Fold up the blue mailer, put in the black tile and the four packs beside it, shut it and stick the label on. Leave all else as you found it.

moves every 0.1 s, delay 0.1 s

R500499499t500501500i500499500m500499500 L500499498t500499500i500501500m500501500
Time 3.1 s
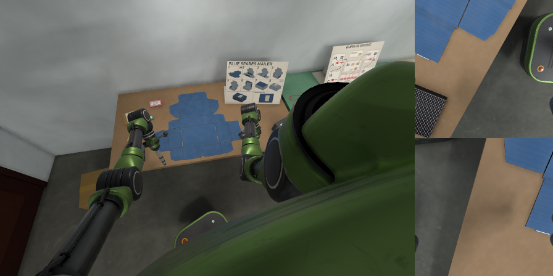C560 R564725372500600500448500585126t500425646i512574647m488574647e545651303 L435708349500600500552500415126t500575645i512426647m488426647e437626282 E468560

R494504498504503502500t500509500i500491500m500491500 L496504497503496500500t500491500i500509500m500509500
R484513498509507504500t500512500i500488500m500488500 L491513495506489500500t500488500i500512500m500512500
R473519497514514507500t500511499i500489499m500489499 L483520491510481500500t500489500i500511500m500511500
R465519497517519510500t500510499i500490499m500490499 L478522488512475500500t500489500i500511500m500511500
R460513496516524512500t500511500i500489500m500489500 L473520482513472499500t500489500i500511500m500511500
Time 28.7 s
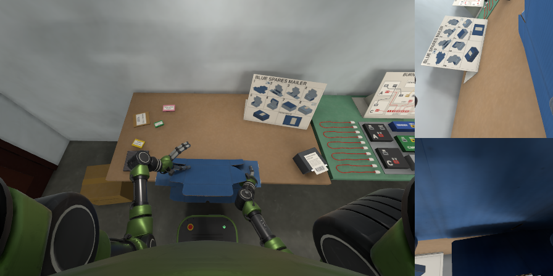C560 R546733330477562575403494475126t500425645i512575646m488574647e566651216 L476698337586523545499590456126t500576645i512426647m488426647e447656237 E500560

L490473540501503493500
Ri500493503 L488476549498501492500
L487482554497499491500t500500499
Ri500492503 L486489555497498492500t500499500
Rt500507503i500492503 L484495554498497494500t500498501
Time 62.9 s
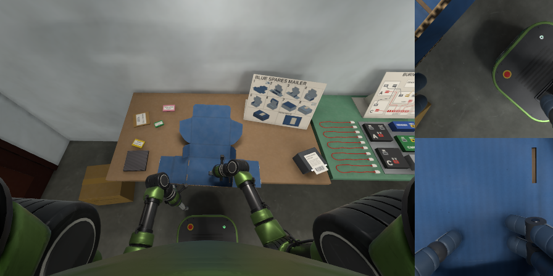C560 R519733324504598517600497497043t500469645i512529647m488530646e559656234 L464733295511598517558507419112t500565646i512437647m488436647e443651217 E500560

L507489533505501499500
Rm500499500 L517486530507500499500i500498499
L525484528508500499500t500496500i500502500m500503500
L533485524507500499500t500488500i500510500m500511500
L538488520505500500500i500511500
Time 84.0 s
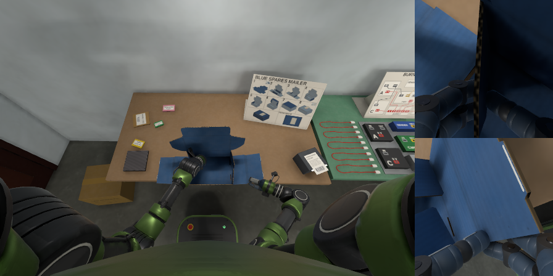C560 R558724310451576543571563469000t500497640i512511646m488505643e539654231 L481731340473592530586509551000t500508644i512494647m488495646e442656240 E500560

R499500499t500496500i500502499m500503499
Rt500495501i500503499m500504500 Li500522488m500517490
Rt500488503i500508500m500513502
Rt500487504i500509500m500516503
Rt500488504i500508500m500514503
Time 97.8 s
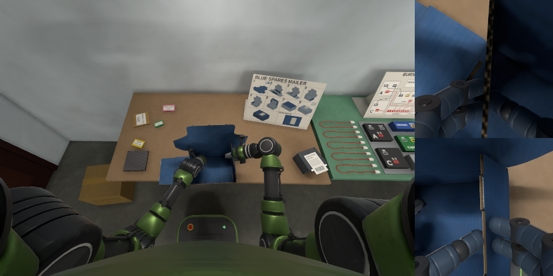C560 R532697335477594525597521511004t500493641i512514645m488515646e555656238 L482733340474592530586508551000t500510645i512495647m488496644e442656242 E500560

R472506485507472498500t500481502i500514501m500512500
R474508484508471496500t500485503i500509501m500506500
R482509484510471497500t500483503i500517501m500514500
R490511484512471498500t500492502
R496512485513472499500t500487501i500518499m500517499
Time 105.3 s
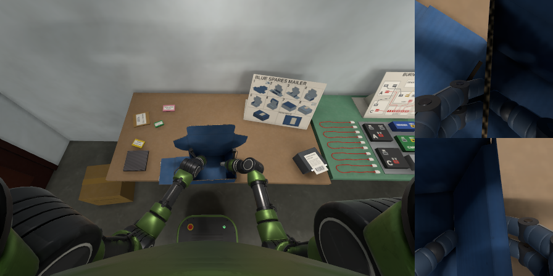C560 R535731341501589547600497503037t500467645i512521646m488521646e556656233 L482733340474592530586508551000t500510645i512495647m488496643e443656242 E500560

Rt500507499i500496499m500496499
Rt500507499i500495499m500495499
Rt500507499i500494499m500494499
Rt500507499i500492499m500493499
Rt500507499i500492498m500492498
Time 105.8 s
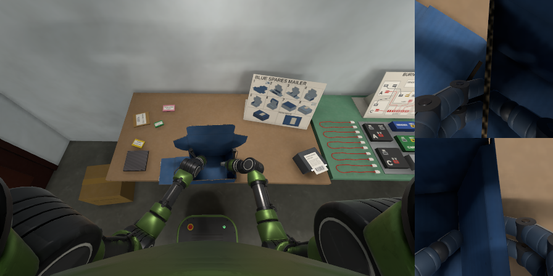C560 R535731341501588547600497503030t500472645i512519646m488519646e556656233 L482733340474592530586508551000t500510645i512495647m488496643e442656242 E500560

Rt500504500i500495499m500495499
Rt500501500i500496499m500496499
Rt500499500i500497499m500497499
R498500501500500501500t500501500i500495499m500495499
R500500501500499502500t500508498i500489497m500490497
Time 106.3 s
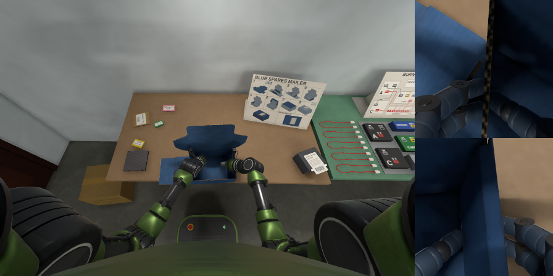C560 R535731341501588547600497503028t500473645i512518646m488518646e556655233 L482733340474592530586508551000t500510645i512495647m488496643e442656242 E500560

R502500502500498504500t500512497i500488496m500488496
R504500502500496506500t500513496i500485495m500485495
R504499502500496508500t500513496i500485495m500486495
R503499502500496508500t500514496m500486495
R502499502500497506500t500516495i500487495
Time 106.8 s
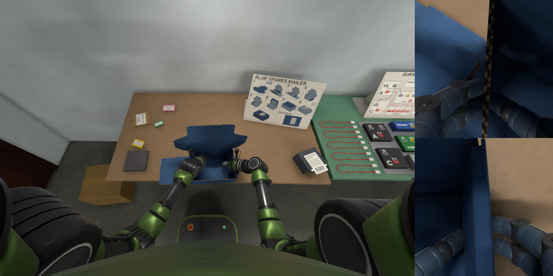C560 R536731341492588547600505507022t500475644i512514645m488514645e555656234 L482733340474592530586508551000t500510645i512495647m488496643e442656242 E500560

R501499501500498504500t500517494i500487495
R500499501t500519493i500486494m500487495
Rt500520493m500486495
Ri500485494
Rt500520492m500485494
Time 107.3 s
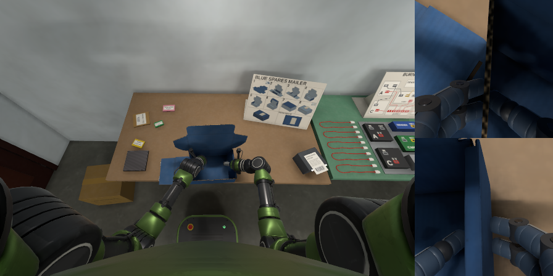C560 R537731341487588546599510509019t500477644i512513645m488513645e554656236 L482733340474592530586508551000t500510645i512495647m488496643e442656242 E500560

hold
Rt500517493i500485493m500485493
hold
Rt500513495i500485494
hold
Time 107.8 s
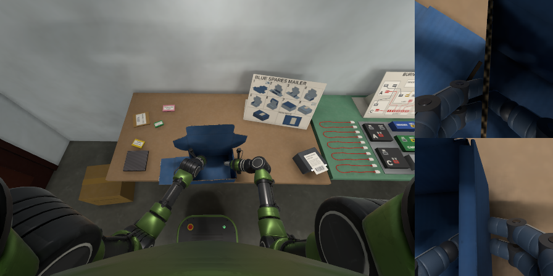C560 R537731341487588546599510509011t500483643i512511644m488511644e554656236 L482733340473592530586508551000t500510645i512495647m488496643e442656242 E500560

R496500500500501497500t500507498i500491497m500491497
R492501499500505489500t500501500i500499500m500499500
R488501499500508484500t500499500i500501500m500501500
Rt500497500i500502499m500502499
R494501500500502496500t500500501i500496499m500496499
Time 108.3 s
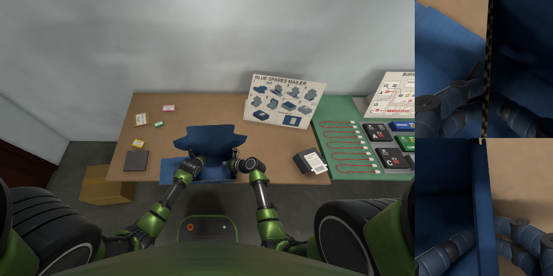C560 R535731341502588547600497502016t500482643i512516646m488516646e555656234 L481733341473592530586508551000t500510645i512495647m488496643e442656242 E500560

R500501500500498503500t500510498i500486496m500487497
R503500500499496507500t500518493i500479493m500480493
R503500500499495509500t500516493
R502499501499495510500t500515494i500481493m500482493
R501499500500496508500t500514494
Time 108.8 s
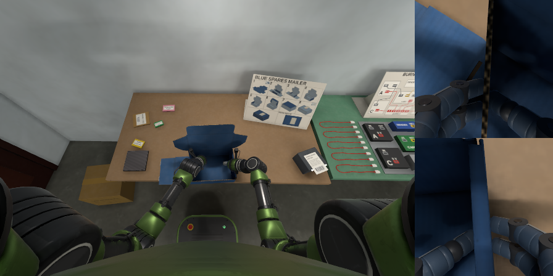C560 R536731341495588547600503505007t500488642i512512646m488512645e555656234 L482733340473592530586508551000t500510645i512495647m488496643e442656242 E500560

R500499500500497506500
Rt500513494i500484493m500484494
R498499500
hold
hold
R497501501507501498500t500512495i500486494m500486494
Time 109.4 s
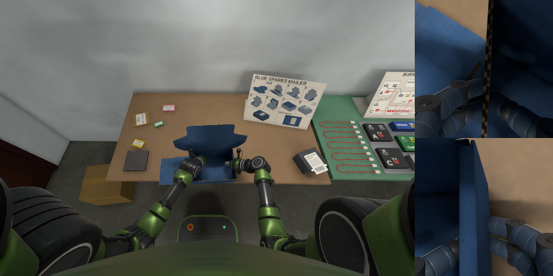C560 R537731341488588546599509509004t500489642i512510646m488510646e554656236 L482733340473592530586508551000t500510645i512495647m488496643e442656242 E500560

R496502502514503495500t500509496i500488495m500488495
R495504502519505493500t500507497i500489496m500490496
R495505502519506492500t500505498i500490497m500491497
R496505501517506493500i500491496m500492497
R497505501514506494500t500503499i500491496
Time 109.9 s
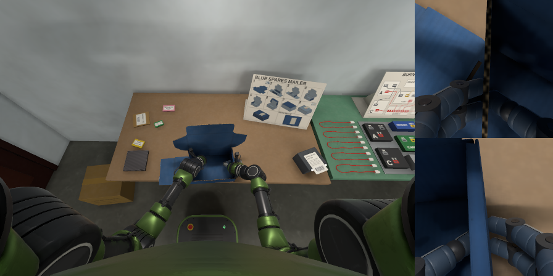C560 R537731343499576564600499503005t500489642i512511646m488511646e555655229 L482733341473591530586508551000t500510645i512495647m488496643e442656242 E500560

R497505501510505495500m500492497
R498507500508503496500i500492497m500493498
Rt500503499
Ri500492497
Rt500502500
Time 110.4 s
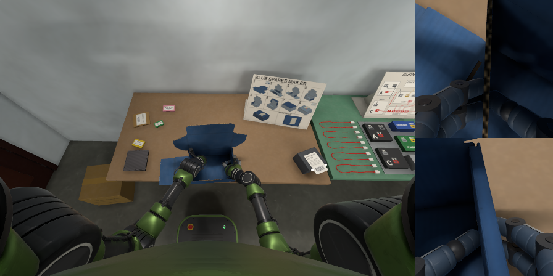C560 R537731343508569572600492496005t500489642i512511646m488511646e557654226 L482733341474591531586508551000t500510645i512495647m488496643e443656243 E500560

hold
hold
R498507500t500508496i500488494m500489495 L497505497499502501500t500495498i500504498m500502500
R498508500t500513493i500484492m500484493 L497500497499505501500t500499500i500501500m500501500
Ri500483492 L497497496498511501500t500501500i500499500m500498500
Rt500513494i500482493m500483493 L498494497498517501500t500502500i500497500m500497500
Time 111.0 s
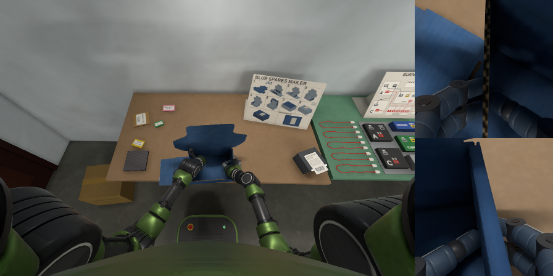C560 R537731343509568572600492496003t500490642i512510646m488511646e558654225 L481732340474592531588509548000t500512646i512494648m488496644e442656241 E500560

R499507499 L499492498498521501500t500504500i500496500m500497500
L500492498498523501500t500508500i500489499m500491501
Ri500482492 L499493497497523501500t500515500i500481498m500481502
L499493497497523501500i500481497
L499493498497522501500i500483498m500487502
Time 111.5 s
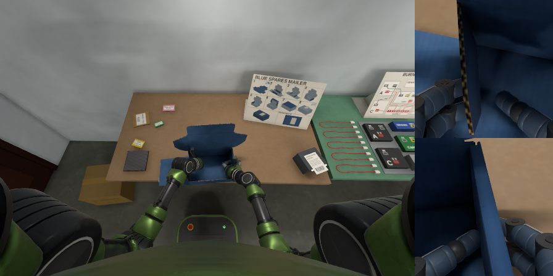C560 R537732343508568573600492496003t500490641i512510646m488511646e557654225 L481729338483592534598512517026t500523646i512479647m488482645e442656239 E500560

L500492498498522501500i500495500m500494501
L499492498498522501500i500501501
L499493498497523502500m500499500
L499493498497523502500i500504501
L501493499498522501500
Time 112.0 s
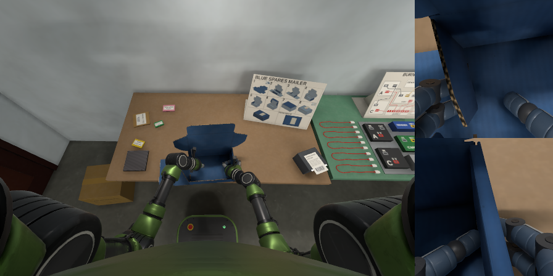C560 R537732343508568573600492496003t500490641i512510646m488511646e557654225 L481726337493593535597514482039t500528646i512470646m488473647e443656239 E500560

L507494500501518501500i500503500
L515496503504514501500
L522499508506508502500
L524501512507504501500i500503500
L518501511
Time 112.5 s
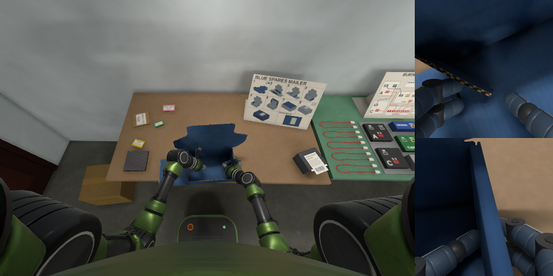C560 R537732343508568573600492496003t500490641i512510646m488511646e557654225 L486724338500592540590517461039t500528646i512472647m488473647e444656242 E500560

L509501507503500500500
Li500501499
hold
hold
hold
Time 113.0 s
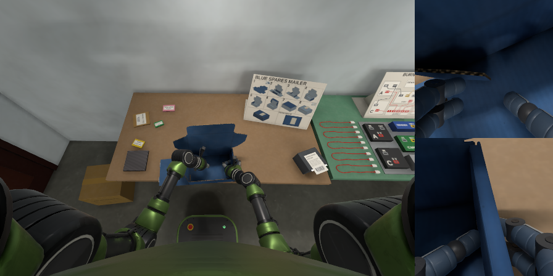C560 R537732343508568573600492496003t500490641i512510646m488511646e557654225 L490724341500590544590519461038t500528646i512474646m488473647e444656244 E500560

Li500499500
L499501502
hold
Li500498501
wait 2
Li500498500
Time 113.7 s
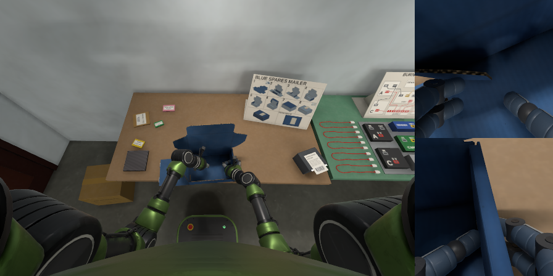C560 R537732343508568573600492496003t500490641i512510646m488511646e558654225 L490724341500590544590519461038t500528646i512473647m488473647e444656244 E500560

L499498500
L496489496
L492479491
L486468485
L482463480499501500500t500504500i500495500m500496500
L478466475496503499500t500513500i500486500m500487500
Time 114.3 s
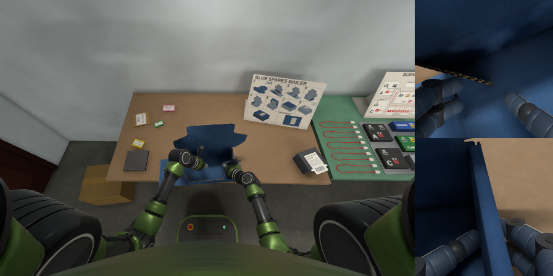C560 R537732343508568573600492496003t500490641i512510646m488511646e557654225 L487718338500590544590519461039t500528646i512472647m488473647e443656240 E500560

L476474469492507498500t500520500i500480500m500480500
L476487459488513498500t500525500i500476500m500475500
L478499449487518500500t500522500i500479500m500477500
L479515444489520503500
L480527445492519505500m500493499
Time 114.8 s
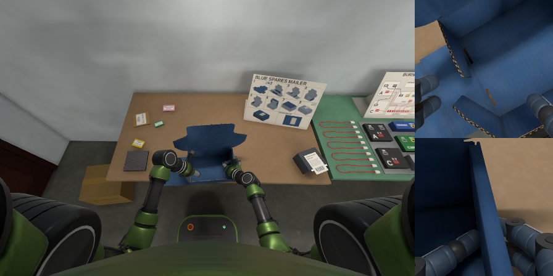C560 R537732343508568573600492496003t500490641i512510646m488511646e558654225 L477708322507594533584512447092t500555646i512445647m488446647e442655229 E500560

L482538454494517504500
L486542465496513502500
L496541482497508501500
L507536497499504500500
L517521513502501501500
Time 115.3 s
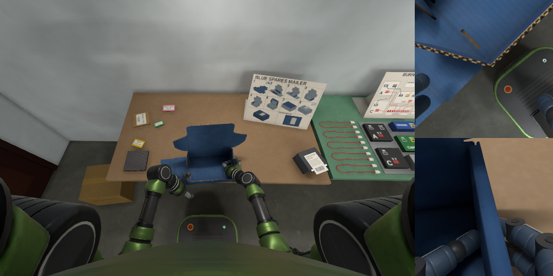C560 R537732343508568573600492496003t500490641i512510646m488511646e558654225 L470723303509597523569510428105t500561646i512439647m488439646e442652220 E500560

L523507523505500501500
L529496524507500500500
L534493520506500500500
L539494510
L540497502
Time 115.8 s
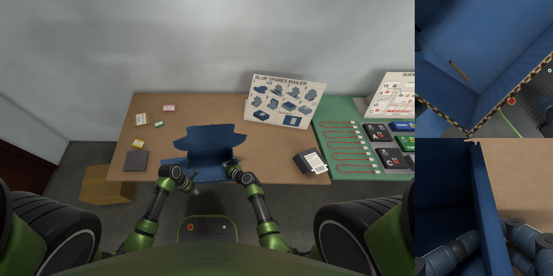C560 R537732343508568573600492496003t500490641i512510646m488511646e558654225 L481727311509595529568515429105t500561646i512439647m488439646e439654227 E500560

L537500494
L531501491
L520501492
L509499496i500502499
L499488500i500501500
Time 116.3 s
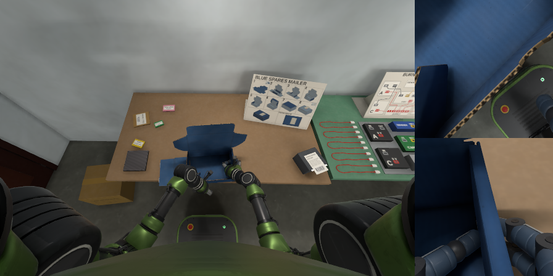C560 R537732343508568573600492496003t500490641i512510646m488511646e557654225 L496726309508595530568517429106t500561646i512438647m488439646e437655232 E500560

L494475502
L487462503m500501501
L481457504t500497499m500505500
L470467504498497497500t500489499m500513500
L459484503495493494500t500489500m500499500
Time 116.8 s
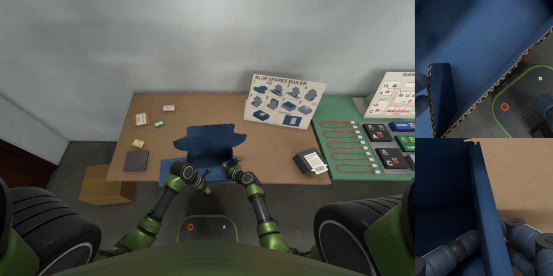C560 R537732343508568573600492497003t500490641i512510646m488511646e557654225 L492715310509595530568516429104t500561646i512439647m488440647e436654229 E500560

L450505500492488490500t500488500m500495500
L447518498490484486500t500487500
L451523495490480483500t500488500
L457521495491478481500t500499500i500501500m500502500
L465517496493476480500t500495500i500508501m500509501
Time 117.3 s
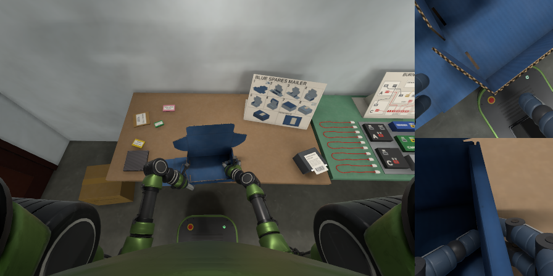C560 R537732343508568573600492497003t500490641i512510646m488511646e558654225 L472715309521595521581495442085t500542645i512439647m488440647e445653222 E500560

L469513498494475480500i500503500m500503500
L472510500494474480500i500510500m500509500
L474507502495474481500t500497500i500510499m500511499
L474506503496474482500i500511500m500511500
L474505503497473483500i500512500m500512500
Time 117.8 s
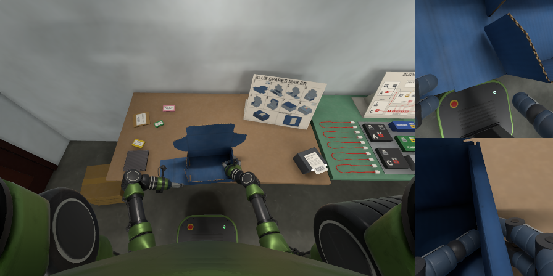C560 R537732343508568573600492497003t500490641i512510646m488511646e558654225 L458721308542587524590463477070t500537645i512449647m488450647e456653225 E500560

L473504503498472484500i500512500m500512500
L473504502498471485500t500495499i500503500m500503500
L472504500498470487500t500485497i500508499m500508499
L471505498499470488500t500499500i500501500m500501500
L474505497499473490500t500505501i500504500m500503500
